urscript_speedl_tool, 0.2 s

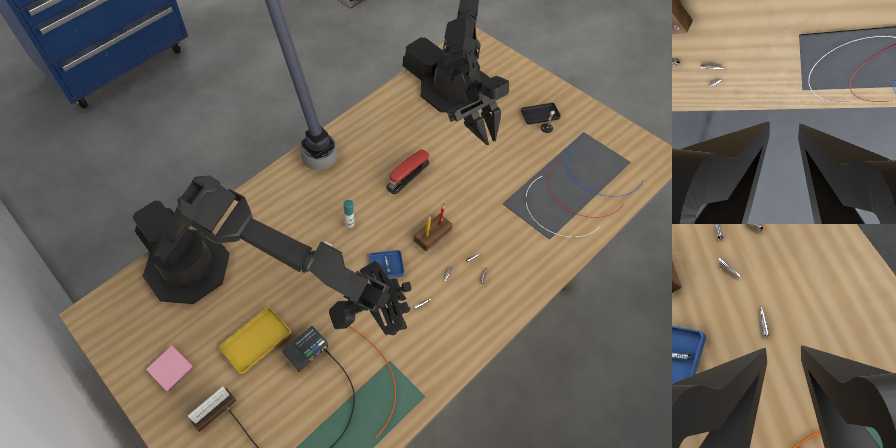R 83 1140 509, 47 86 20, 32 5 -95, 22. L 311 1070 901, 37 71 -61, 85 1 52, 18. Camera 1265, -5 85 53, 100 5 0

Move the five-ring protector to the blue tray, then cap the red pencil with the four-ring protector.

speedl(in_tool([0.028, -0.077, 0.213, 0.16, -0.11, -0.28]), a=5) # right
rq_move(171) # right
speedl(in_tool([0.000, 0.000, 0.000, 0.00, 0.00, 0.00]), a=5) # left
rq_move(186) # left
